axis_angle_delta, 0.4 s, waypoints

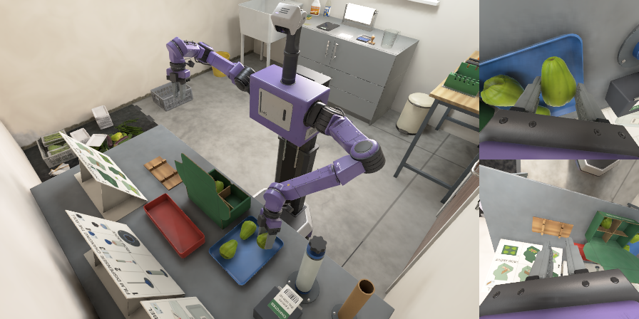R 414 -337 371, 20 10 -98, -42 91 0, 25. L 525 332 59, 36 13 -92, 37 89 28, 58. Base. Camera 986 694 1066, -48 -53 -70, -73 68 -1

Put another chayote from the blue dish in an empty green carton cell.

right position: -0.1 0.0 0.0; rotation: 0.51 -0.86 0.00 0.1
left position: -2.4 -9.4 6.3; rotation: -0.40 0.30 0.87 20.3; gripper: 5.3
base: 0.0 0.0 0.0
